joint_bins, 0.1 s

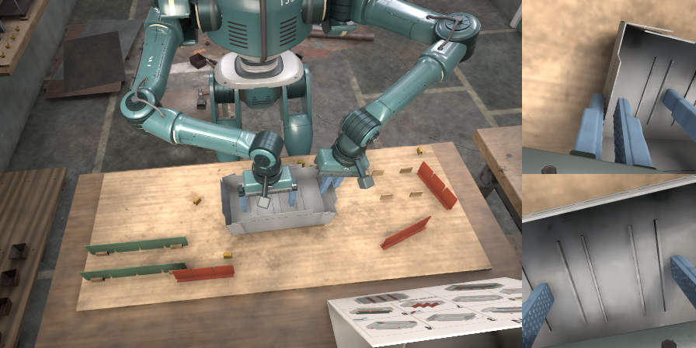R joints 75 16 -85 83 -105 89 -116, 479 -23 47, 1 0 -100, 5 -100 0, 110. L joints 98 38 -110 98 -79 63 -122, 473 126 87, 2 -22 -98, 4 -98 22, 11. Torso joints 365. Base. Camera 979 -67 833, -60 3 -80, 9 100 -2

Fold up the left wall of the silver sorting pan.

128 128 128 128 128 128 128 255 131 117 122 124 126 134 135 15 128 128 128 128
